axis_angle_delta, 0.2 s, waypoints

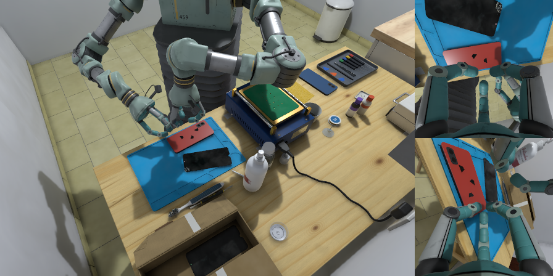R 499 -11 58, 30 83 -47, 91 -10 40, 10, tips 0 -13 147, 11 6 147, -11 7 147. L 484 53 102, 16 -4 -99, 91 -38 16, 24, tips 0 20 132, 17 -10 132, -17 -10 133. Camera 982 256 730, -57 -15 -81, -22 98 -2

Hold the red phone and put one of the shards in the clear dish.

right position: 0.0 0.0 -0.1; rotation: -0.70 0.47 0.54 0.1; gripper: 1.0; thumb: 0.0 0.0 0.0; index: 0.0 0.0 0.0; middle: 0.0 0.0 0.0
left position: 0.0 -1.2 -3.2; rotation: 0.21 0.95 0.21 7.0; gripper: 2.4; thumb: 0.0 0.0 0.0; index: 0.0 0.0 0.0; middle: 0.0 0.1 -0.1
